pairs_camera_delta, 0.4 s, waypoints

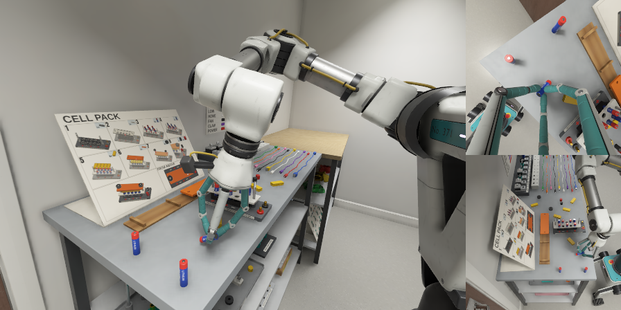R -45 166 441, -27 86 43, 16 -40 90, 10, tips 0 -14 199, 7 4 197, -11 7 200. Base. Camera 325, 5 -96 -27

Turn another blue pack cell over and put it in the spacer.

position x=-8 y=-10 z=+2 rotation rx=-22.8 ry=+6.6 rz=-27.9 grip=-10 thumb thumb_x=+0 thumb_y=+4 thumb_z=-1 index index_x=+0 index_y=-1 index_z=+0 middle middle_x=+3 middle_y=-5 middle_z=-1 | base forward=+0 left=+0 turn_left=+0.0
